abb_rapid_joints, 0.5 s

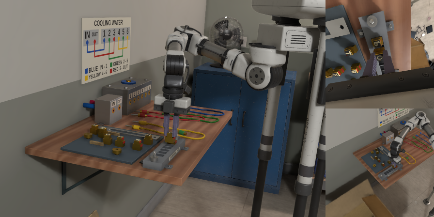R joints 51 105 -90 131 -79 80 18, 588 92 69, 0 0 -100, -87 49 0, 17. Torso joints 655. Base. Camera 847 1292 470, -18 -95 -25, -98 17 6
MoveAbsJ [51.4,105.2,-90.3,131.1,-78.6,79.9,18.2], vmax, fine, tool0;
g_MoveTo 17.1;
Set_torso [655.2];
Set_base [0.0,0.0,0.0];

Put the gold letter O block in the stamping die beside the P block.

MoveAbsJ [51.2,104.5,-92.1,131.3,-80.3,79.0,18.4], vmax, fine, tool0;
g_MoveTo 12.2;
Set_base [-0.1,0.0,0.0];
